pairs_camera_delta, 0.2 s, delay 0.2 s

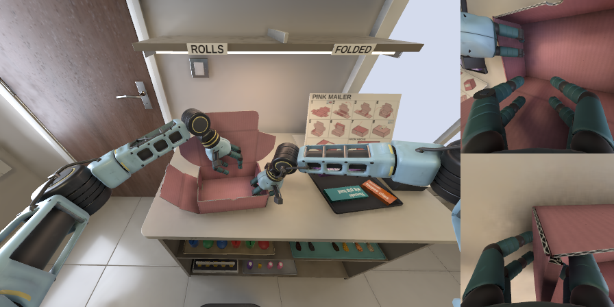R 121 148 599, -16 61 78, -98 -1 -19, 3, tips 18 -11 126, 19 8 126, -19 8 126, -19 -11 127. L 7 44 573, 47 60 64, -88 40 27, 39, tips 19 27 131, 19 -27 131, -19 -28 131, -19 27 131. Base. Head 0 41. Camera 526, 0 -75 -66

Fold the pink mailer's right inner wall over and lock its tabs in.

R: position x=+1 y=+2 z=+2 rotation rx=-0.2 ry=-0.2 rz=+0.0 grip=-3 thumb thumb_x=+0 thumb_y=+12 thumb_z=-5 index index_x=+0 index_y=-25 index_z=-17 middle middle_x=+0 middle_y=-26 middle_z=-18 ring ring_x=+0 ring_y=+29 ring_z=-19 | L: position x=+80 y=+19 z=+27 rotation rx=+0.4 ry=+0.5 rz=-1.3 grip=+1 thumb thumb_x=+0 thumb_y=+0 thumb_z=+0 index index_x=+0 index_y=+0 index_z=+0 middle middle_x=+0 middle_y=+0 middle_z=+0 ring ring_x=+0 ring_y=+1 ring_z=+0 | base forward=+0 left=+0 turn_left=+0.0 | head pan=+0.1 tilt=+0.1
